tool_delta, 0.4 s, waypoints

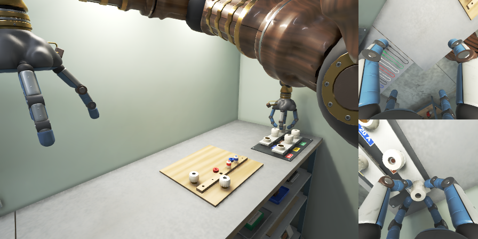R 639 430 1135, 1 100 0, 59 0 81, 53, tips 0 -36 179, 36 0 179, 0 36 179, -36 -1 179. L -302 110 377, 0 100 0, 76 0 65, 195, tips 0 110 179, 110 0 179, 0 -110 179, -110 0 179. Base. Camera 501, -2 30 95, 100 5 0

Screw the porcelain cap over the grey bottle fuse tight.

R500500500500500413501t500500500i500500500m500500500r500500500 L500500500500500500500 B500500500
